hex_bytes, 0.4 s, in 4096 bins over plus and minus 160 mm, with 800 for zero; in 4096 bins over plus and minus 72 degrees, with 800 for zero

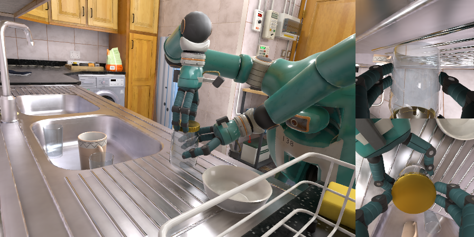R 38 167 578, 0 100 0, -36 0 -93, 64, tips 0 -43 145, 12 38 146, -12 38 146. L 44 240 582, -89 45 -4, 5 0 -100, 67, tips 0 44 145, 12 -40 147, -12 -41 147. Camera 417, 2 26 96, 100 -9 0

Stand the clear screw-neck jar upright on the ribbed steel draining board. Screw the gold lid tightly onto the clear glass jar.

8038018298008008009C0800800800800800800800800800800800800800800800963800800800800800800800800800
